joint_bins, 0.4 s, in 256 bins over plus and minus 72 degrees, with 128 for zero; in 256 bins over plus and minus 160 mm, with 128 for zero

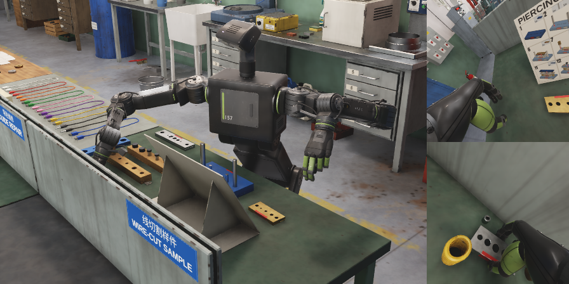R joints 69 63 -75 94 50 -63 56, 563 -378 19, 0 1 -100, 95 -30 0, 50, tips 15 15 125, 23 79 125, 6 79 125, -10 40 59, -21 40 54. L joints 95 85 -71 114 82 -79 29, 436 396 209, 0 -1 -100, -100 0 0, 33, tips 15 -23 124, 23 -70 126, 6 -70 125, -10 -40 66, -21 -39 59. Torso joints 369. Base. Camera 1803 770 939, -81 -42 -41, -45 89 -3

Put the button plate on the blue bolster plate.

140 135 128 134 139 120 121 92 128 128 128 128 128 128 128 128 128 128 129 127 128 129 127 128 128 128 128 128 128 128 87 128 128 128 128 128 128 128 128 128 128 128 128 128 128 128 127 128 128 128
